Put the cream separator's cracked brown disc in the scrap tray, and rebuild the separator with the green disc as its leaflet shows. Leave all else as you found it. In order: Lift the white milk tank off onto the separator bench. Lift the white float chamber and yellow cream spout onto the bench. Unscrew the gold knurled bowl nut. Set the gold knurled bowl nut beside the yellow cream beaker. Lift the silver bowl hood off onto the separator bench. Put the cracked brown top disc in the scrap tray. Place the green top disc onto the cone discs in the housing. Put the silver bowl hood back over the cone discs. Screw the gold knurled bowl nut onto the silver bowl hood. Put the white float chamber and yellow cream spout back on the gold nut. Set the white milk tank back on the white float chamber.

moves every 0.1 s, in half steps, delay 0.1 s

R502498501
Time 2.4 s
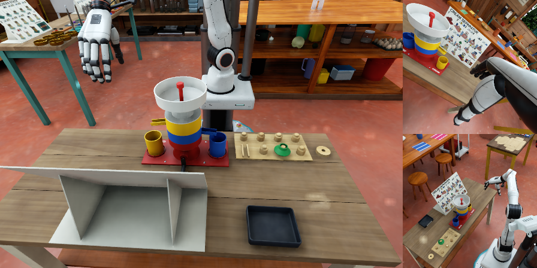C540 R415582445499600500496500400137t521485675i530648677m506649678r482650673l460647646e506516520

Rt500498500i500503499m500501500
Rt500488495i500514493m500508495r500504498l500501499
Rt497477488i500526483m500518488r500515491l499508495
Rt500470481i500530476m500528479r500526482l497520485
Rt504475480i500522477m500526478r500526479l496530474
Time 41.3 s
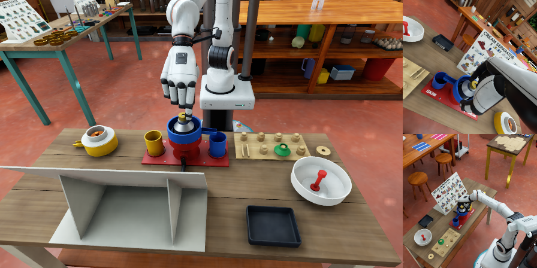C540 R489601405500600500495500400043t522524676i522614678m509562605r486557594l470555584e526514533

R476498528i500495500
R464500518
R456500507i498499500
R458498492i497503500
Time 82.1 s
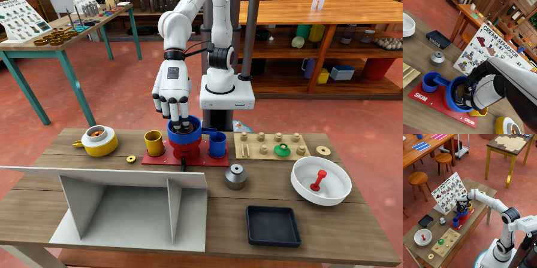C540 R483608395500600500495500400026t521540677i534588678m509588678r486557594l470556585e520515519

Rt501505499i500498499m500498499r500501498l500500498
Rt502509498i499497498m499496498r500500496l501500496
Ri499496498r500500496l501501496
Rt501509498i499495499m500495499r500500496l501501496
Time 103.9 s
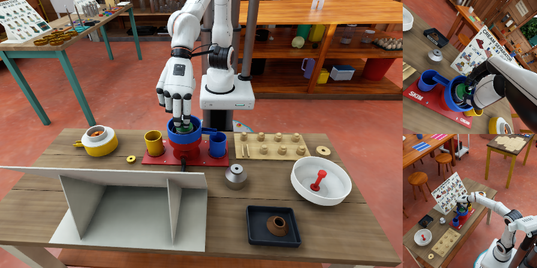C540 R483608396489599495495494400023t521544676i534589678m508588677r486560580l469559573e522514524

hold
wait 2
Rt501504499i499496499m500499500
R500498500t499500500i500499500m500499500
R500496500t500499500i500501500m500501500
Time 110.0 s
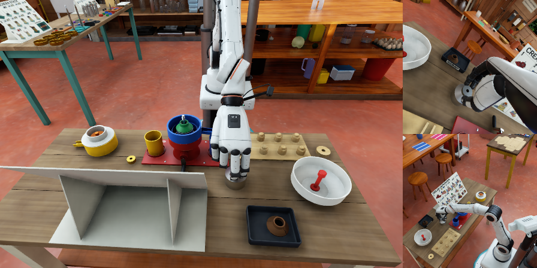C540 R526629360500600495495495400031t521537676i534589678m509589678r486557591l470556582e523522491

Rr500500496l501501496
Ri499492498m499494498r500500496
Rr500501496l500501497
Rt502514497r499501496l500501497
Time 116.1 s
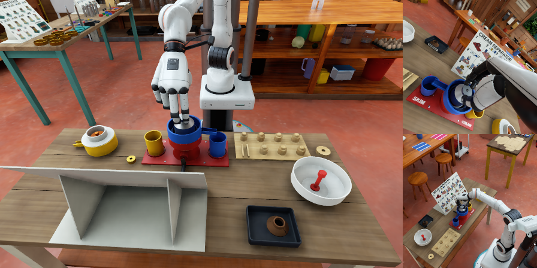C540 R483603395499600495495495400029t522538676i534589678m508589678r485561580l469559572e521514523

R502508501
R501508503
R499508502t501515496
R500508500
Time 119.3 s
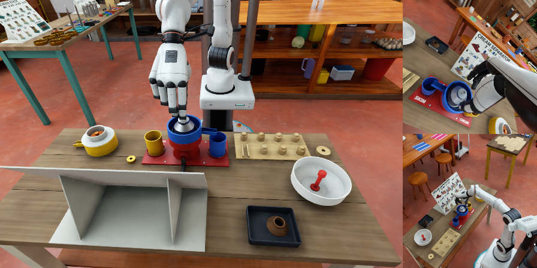C540 R483596395500600500495500400074t521504679i528630681m507569645r486557593l469555584e521514522

hold
Rm501499491
Rm501501494
hold
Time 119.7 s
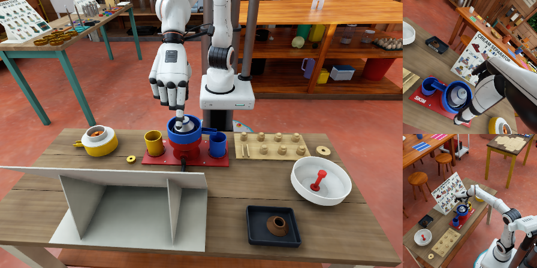C540 R483596395500600500495500400099t522485675i522648676m509560610r486558594l469555584e521514522

Rt500508502i500497501m500501497
R491504499t500513502i500492502
R477510496t500516501i500489502
R456522492t499511500i499489501
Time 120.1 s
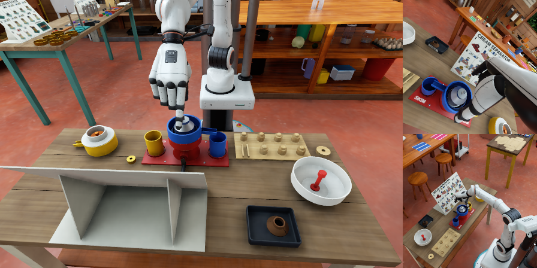C540 R481597394500600500495500400086t522495677i522642678m509562606r486558594l469555584e520515520

R434532489t499509500i499489500
R420542485t500511500i500490500
R410546484t500511500i500491500
R408548483t500510500i500490500
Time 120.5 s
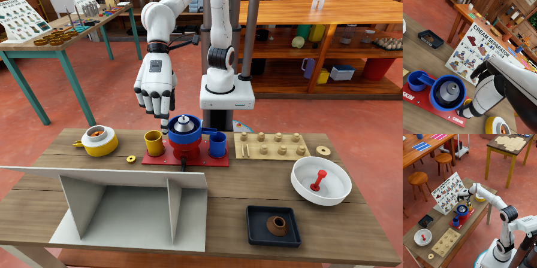C540 R469603392500600500495500400068t521506677i521629679m509562606r486558594l469555584e515516513

R405548483t500509500i500490500
R406548482t500509500i500491500
R410546484t500508500i500490500
R416548485t500509500i500489500
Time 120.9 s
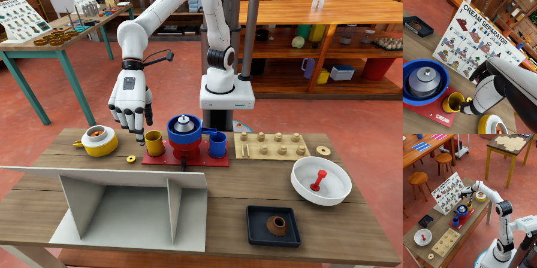C540 R446615388500600501495501400047t521520677i521616679m509562606r486558594l469555584e501522498

R428550488t500509500i500488500
R454550491t500500499i500497499
R477546496t501506499i501492499m500500497r500500498l501501498
R494532499t500503500i500497500m500501500r500499500l501500500
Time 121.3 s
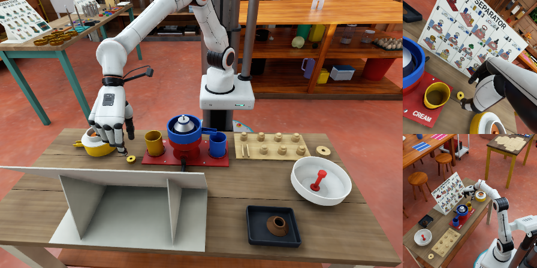C540 R432627385501600501495501400035t521527677i521605678m509562606r486558594l469555584e492528491

R499520502t500504500i500495500m500500499l501500500
R502508501497500501500t499500500i499500500m500500502r500500501l500500501
hold
hold
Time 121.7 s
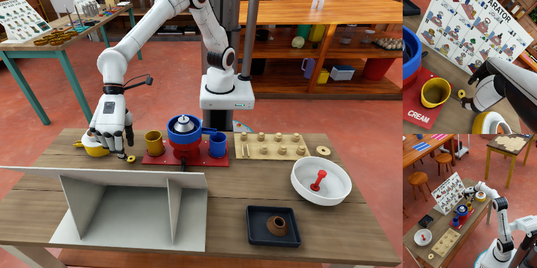C540 R432631385500600500495500400029t521531676i522601678m509562605r486557594l470555584e492529491

hold
Rt500501500
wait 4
R503498502
hold
hold
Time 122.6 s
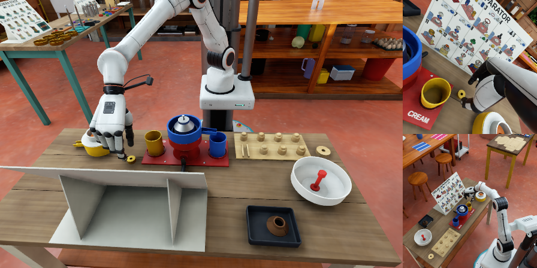C540 R432631385500600500495500400029t521531676i521602678m509562606r486557594l469555584e492528491

R501496503
hold
R501500503
R502512501
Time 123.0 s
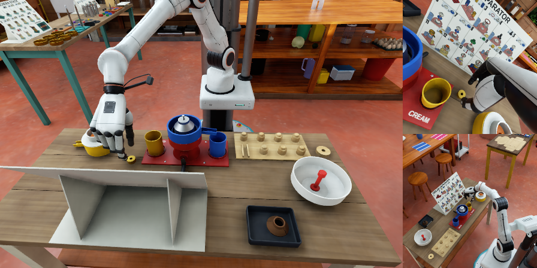C540 R432631385500600500495500400029t521531676i521602678m509562606r486557594l469555584e492528491

R500524500
R499538502
R499544502
R501538503
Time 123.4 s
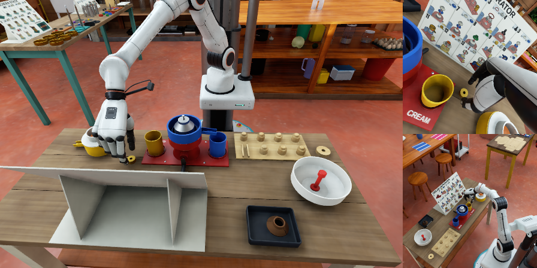C540 R432639385500600500495500400029t521531676i521602678m509562606r486557594l469555584e490530489

R501522503
R501506503
hold
hold
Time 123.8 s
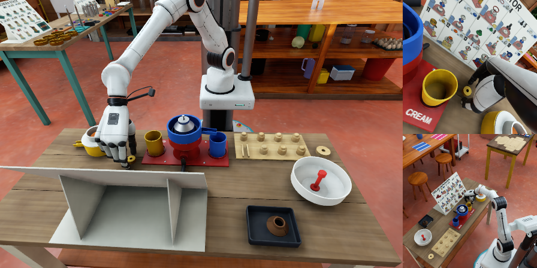C540 R432642385500600500495500400029t521531676i521602678m509562606r486557594l469555584e489531488

Rt500505500i500495500
Rt500510500i500489500
Rt500511500i500488500
R502500501t500510500i501488500
Rt500498500i501488500
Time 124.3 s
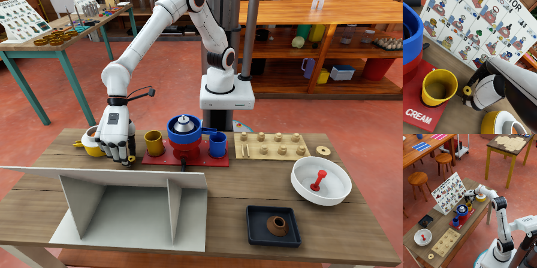C540 R432642385500600500495500400014t521541677i521591679m509562606r486557594l469555584e489531488

Rt500500499i500497499m500500499
Rt501505498i501495497m500500496r500500496l501501497
Rt502512497i501496497m500499495l501501496
Rm500500495r500500496
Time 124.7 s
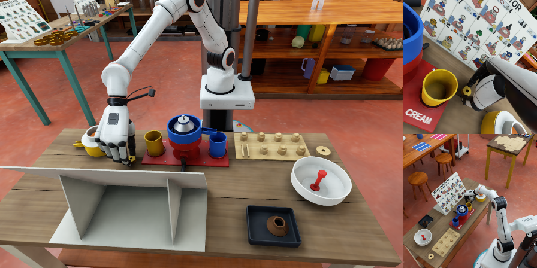C540 R432642385500600500495500400014t521541676i522589677m509562602r486557591l470556582e489531488

Rt501510498i501493498m500500495r500500496l501501496
Ri501492498m500500495r500500496
Rm500500496r500501496l501501497
Rm500500496r500501496l500501497
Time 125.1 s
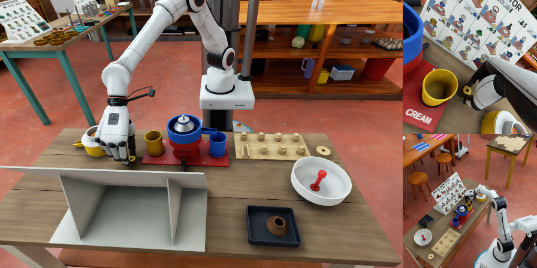C540 R432642385500600500495500400013t522541676i522589677m509562596r486557586l470557578e489531488

R502494501m500500496r500501496l500501497
R502484501m500500496r500501496l500501497
R505466503m500501496r500501497l500501497
R510444503
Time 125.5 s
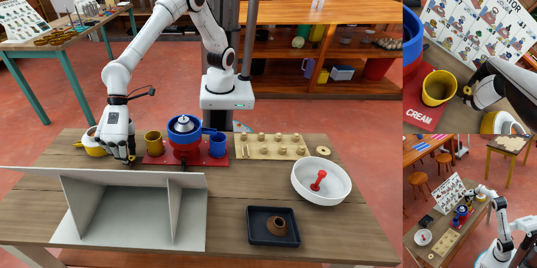C540 R432641385500600500495500400013t522542676i522589678m510562592r486559582l469559574e490531489

R520424505m500502498r499502498
R534412509
R551408512
R564408514
